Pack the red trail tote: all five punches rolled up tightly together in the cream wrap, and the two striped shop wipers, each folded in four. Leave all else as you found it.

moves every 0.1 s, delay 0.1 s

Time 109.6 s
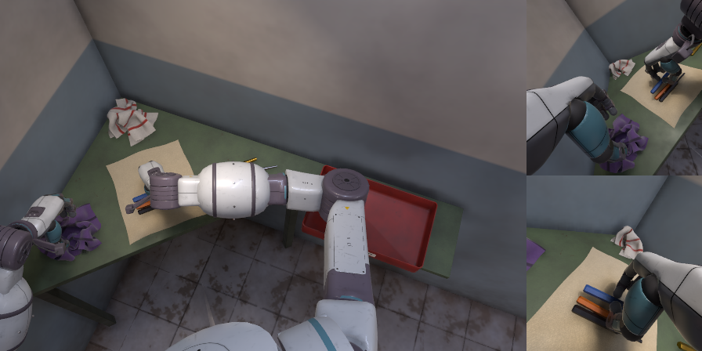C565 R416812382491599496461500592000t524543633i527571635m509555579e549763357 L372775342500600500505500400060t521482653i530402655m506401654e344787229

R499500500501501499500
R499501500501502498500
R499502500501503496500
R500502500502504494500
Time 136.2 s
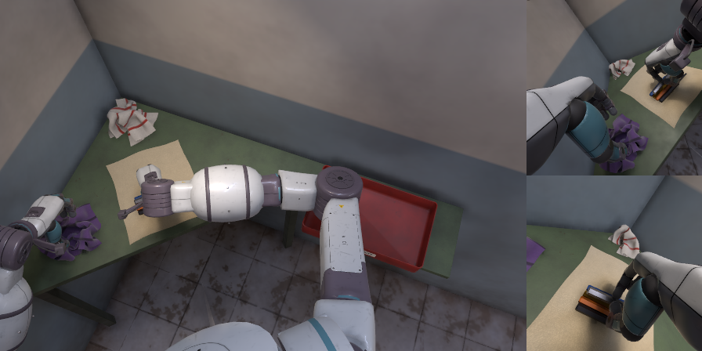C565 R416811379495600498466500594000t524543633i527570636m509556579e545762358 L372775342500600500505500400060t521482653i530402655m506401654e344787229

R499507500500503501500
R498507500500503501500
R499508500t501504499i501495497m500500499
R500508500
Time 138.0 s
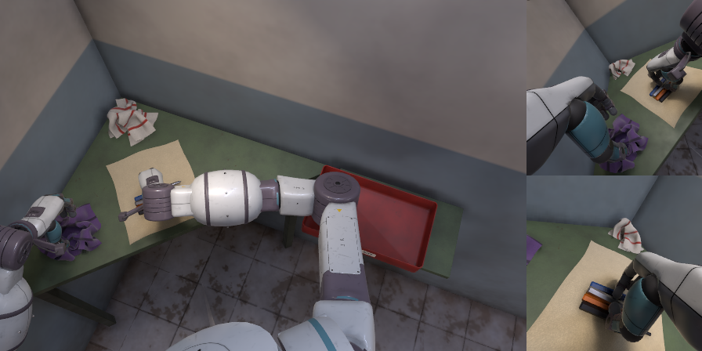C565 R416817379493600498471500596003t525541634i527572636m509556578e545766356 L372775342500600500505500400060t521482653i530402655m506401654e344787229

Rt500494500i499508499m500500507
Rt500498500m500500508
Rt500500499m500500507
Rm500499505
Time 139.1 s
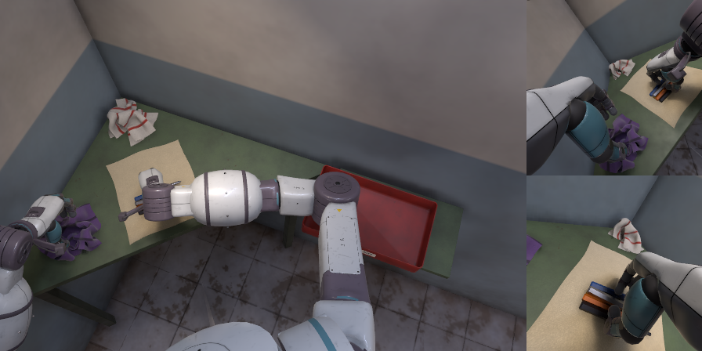C565 R416817379493600498471500596013t524535633i526581635m509554593e545766356 L372775342500600500505500400060t521482653i530402655m506401654e344787229

R510481498501497499500
R520484495500495499500t500498500i500502500
R528487493500493498500t500498500i500502500
R534490492501492498500
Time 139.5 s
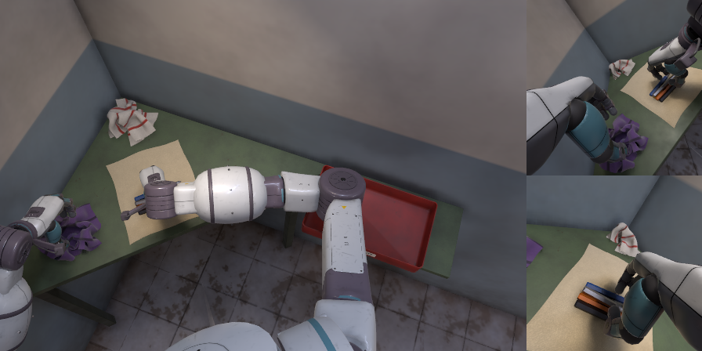C565 R419810378494600498467500594014t524534633i526583635m509554593e549762358 L372775342500600500505500400060t521482653i530402655m506401654e344787229

R535492492501491498500t500497500i500503500e539486497
R535493491500491498500i500502500e539485496
R535492492500491497500t500497500i499503500e539485495
R534493491500491497500e537486493
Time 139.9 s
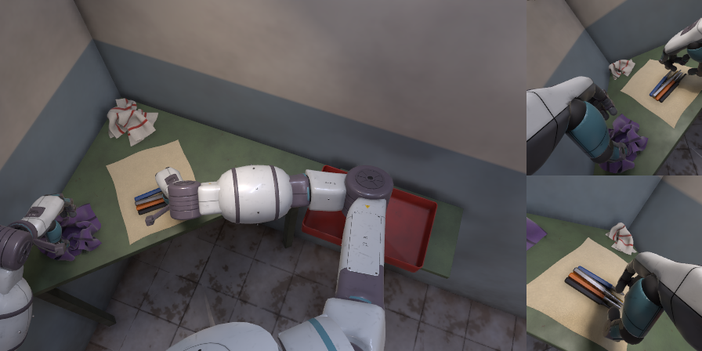C565 R434806375497600500456499590019t524531633i526586635m509554593e565757356 L372775342500600500505500400060t521482653i530402655m506401654e344787229

R528493494500492498500t500497500i499502500
R520496495500494499500
R511499497i500501500
hold
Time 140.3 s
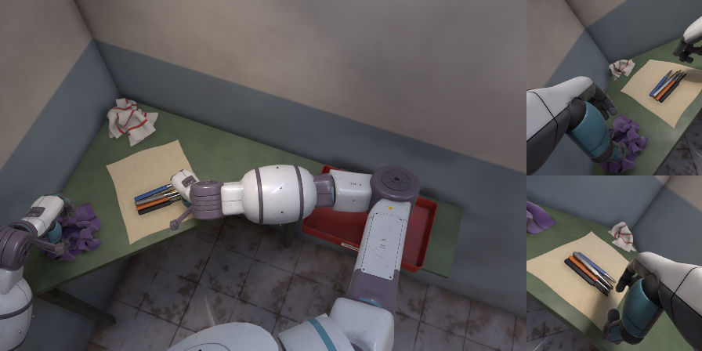C565 R446804372499600500446499584023t524528633i525588635m509554593e578752354 L372775342500600500505500400060t521482653i530402655m506401654e344787229

hold
R499500501
hold
hold
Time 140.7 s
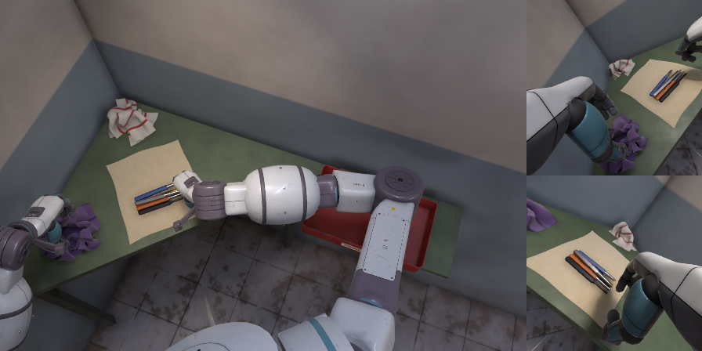C565 R447804371500600500445500584024t524527633i525589635m509554593e579752353 L372775342500600500505500400060t521482653i530402655m506401654e344787229

Rt500500502i500501503m500500501
Rt500494510i499510512m499501514
Rt501481519i501525518m498513538
Rt501470517i503532514m497548555
Rt500466507i505524505m498571542
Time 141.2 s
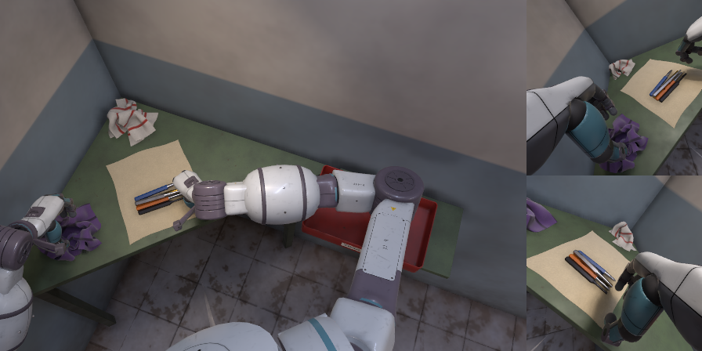C565 R447804371500600500445500584039t525519645i524602649m508556612e579752353 L372775342500600500505500400060t521482653i530402655m506401654e344787229

Rt497479500i504511500m499559519
Ri503506498m500529502
Rt498497499i501503499m500509499
hold
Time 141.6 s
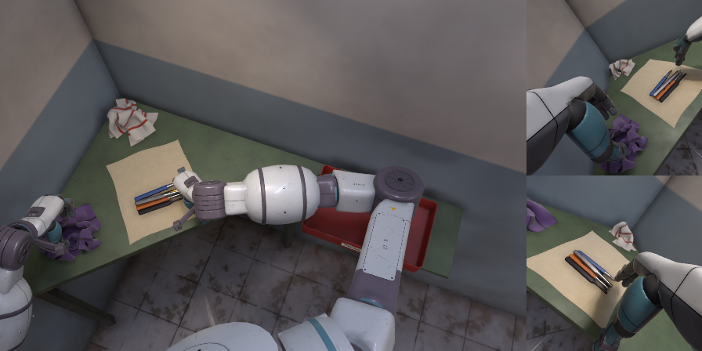C565 R447804371500600500445500584119t522487652i530628654m505628655e579752353 L372775342500600500505500400060t521482653i530402655m506401654e344787229

Ri500501500
hold
Rt499506501i500496501m501499500 Li500501500m500501500
Rt499509501i500492501m501495500 L502502501
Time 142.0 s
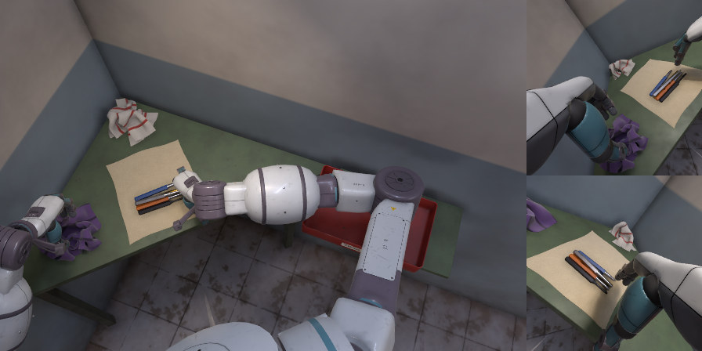C565 R447804371500600500445500584119t522486652i530630653m505630654e579752353 L372775342500600500505500400060t521482653i530402655m506401654e344787229

R500501500t499511501i500490501m500492500 L506504502500499500500t500499500
R500502500t500511500i500490500m500490500 L510507503500498500500
R500503500t500511500i500490500m500490500 L513509505500497500500t500494500i500504500m500502500
R501503501t500510500i500490500m500489500 L515510505500497500500t500498500i500502500
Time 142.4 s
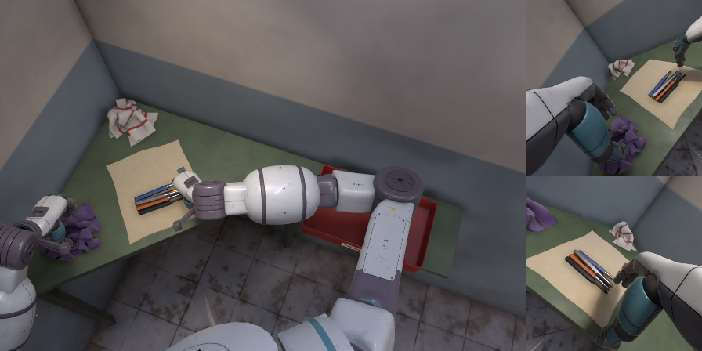C565 R447804371500600500445500584097t521501653i530616655m506620654e579752353 L374777343500600500507500400058t522481653i530403655m506402654e345789230

R501503501t500510500i500490500m500489500 L516510506500497500500t500498500i500502500
R500503500500501500500t500511500i500490500m500489500 L516511506500496500500t500491499i500506499m500504499
R500503500t500511500i500490500m500490500 L516511505500496500500t500499500i500502500m500502500
R500503500t500511500i500490500m500490500 L516511505500497500500t500498500i500502500m500504500
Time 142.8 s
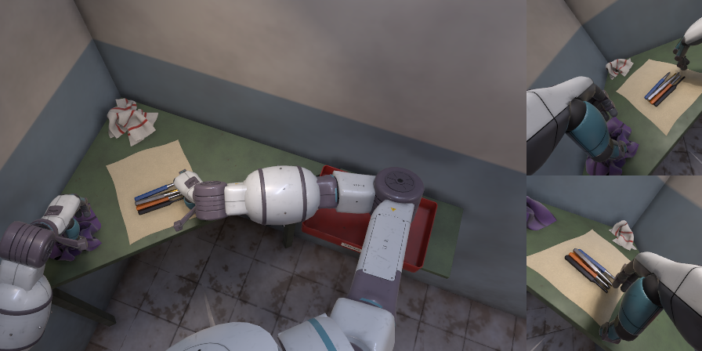C565 R447806372500600500446500584070t521514653i530603655m506606654e579753353 L381782345500600500512500401047t522474653i530409654m506406654e349793233

R500503500t500509500i500489500m500490500 L516511505500497500500t500497500i500502500m500501500
R500503500t500509500i500489500m500489500 L516511505500497500500t500501500i500499500
R500503500t500508500i500489500m500489500 L516511506501497500500t500499500i500502500m500502500
R500503500500501500500t500508500i500495500m500489500 L516511506501497500500t500498500i500504500m500504500
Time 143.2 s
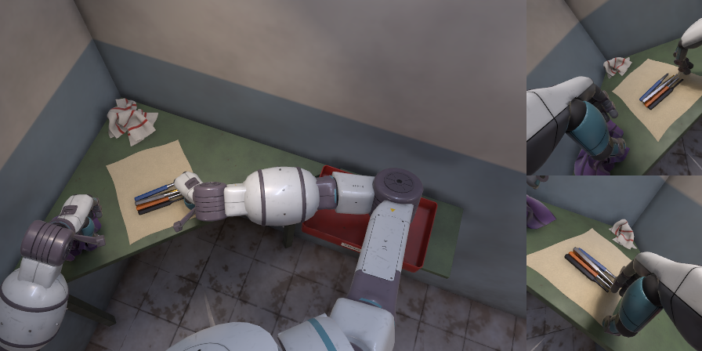C565 R447807372500600500446500584047t521524653i530591655m506594654e579754353 L387786347500600499516499401044t522473653i530409654m506407654e352795235

R500504500t500502500i500496500m500496500 L516511505500496500500t500496500
R500503500t500502500m500497500 L516510505500496500500t500496500i500504500m500504500
R500503500i500497500m500499500 L516510506500497500500t500498500i500501500m500501500
R500503500t500499500i500499500m499500500 L516511506500497500500t500501500i500499500m500499500
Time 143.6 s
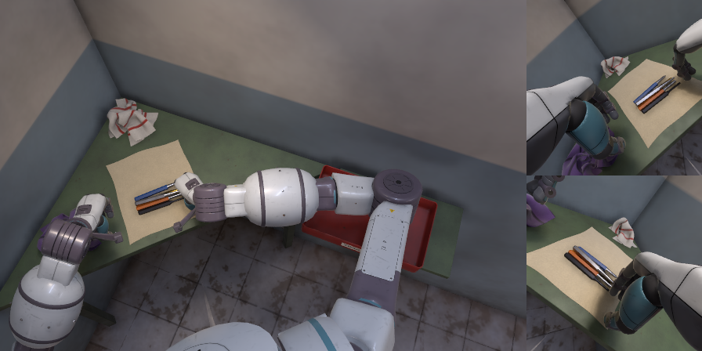C565 R447808372500600500447500585034t521530653i530584655m506585654e578754352 L393790350500600500521500402038t522471653i529413654m506412654e357799238

R500503500t500502500m500499500 L515511505500497500500t500498500i500502500m500502500
R500503500t500506499i500497499m500498500 L513513504500497500500t500497500i500503500m500504500
R500503500500501500500t500501500i500501500m501500500 L510515503
R500503500t500500501m500499500 L507518502t500496499m499500500
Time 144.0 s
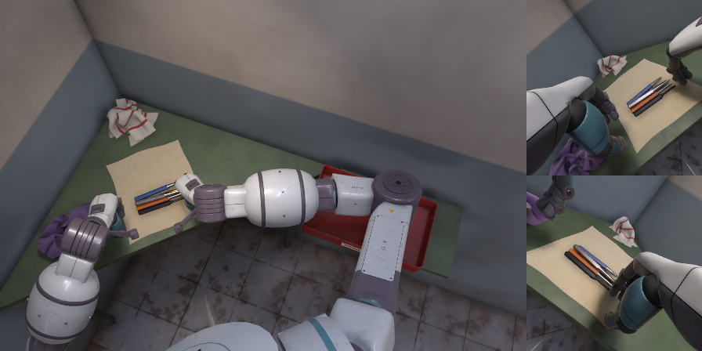C565 R447809372500600500447500585029t521533653i529582655m506584654e579755352 L400795352501600500526500403034t522469653i529415654m506414654e362802240

R500503501t500499500m499500500 L504518502t499501500i500499500m500499500
R500503501m499500500 L504519502t500499500i500501500m500500501
R500503500 L504520502t500494499i500505499m500503500
R500503500m501500500 L504520501t501487497i500509498m500505499
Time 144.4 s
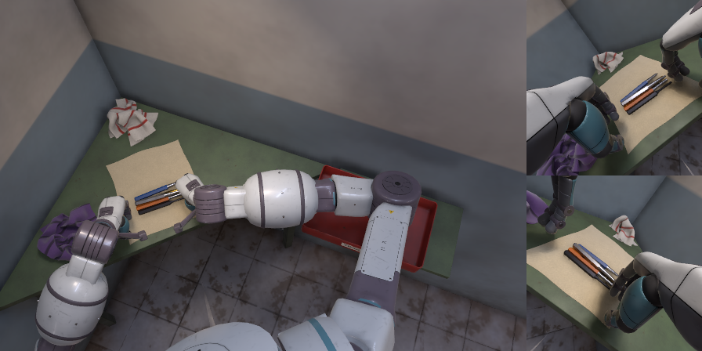C565 R447811372500600500448500585030t521533653i530583655m505583654e578756352 L402802353500600499526499403031t522467653i529416654m506415654e364805238

R500503500 L503519501t500502501i500499501m500501500
R500503500500501500500 L503517501
R500502500 L502512501
L502507501
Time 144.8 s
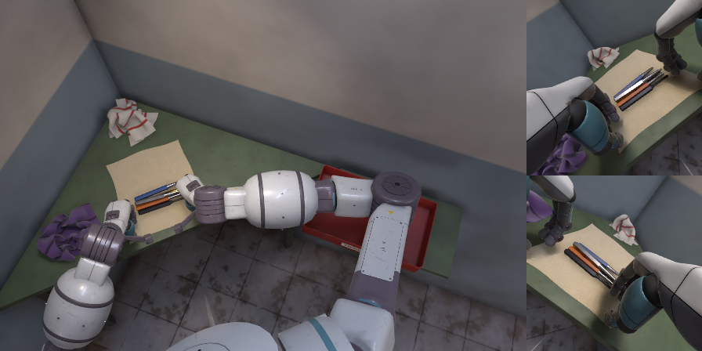C565 R447812372500600500448500585030t521533653i530583655m506583654e578756352 L403810353500600500526499403026t522464653i529418655m506417654e366807235

L501503500
hold
hold
R500502500 L500501501
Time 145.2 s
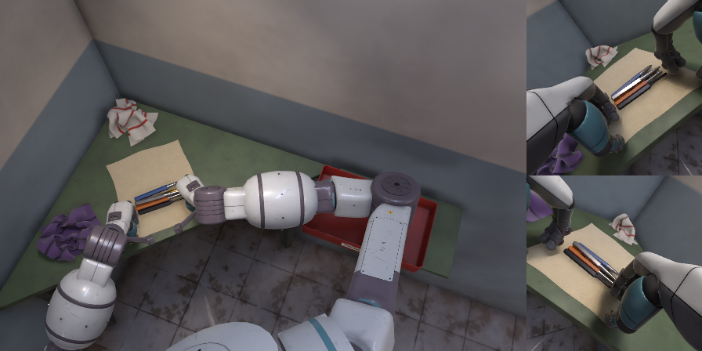C565 R447812372500600500448500586030t521533653i530583655m506583654e578757352 L404812353500600500526500403030t522467654i529417655m506417655e367808234

R500504500 L500503501
R500505501e500499501 L500505501
R500506501t500499500 L499506501
R499506502 L499507501
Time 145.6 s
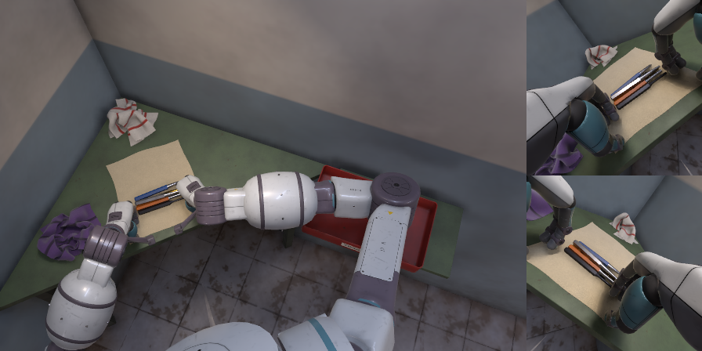C565 R447813372500600500448500586030t521533653i530583655m506583654e578757352 L404813354500600500526500403030t522467654i529417655m506417655e367808234

R499507501 L499507501
R500505501 L500506501
R500504500 L500504501
hold
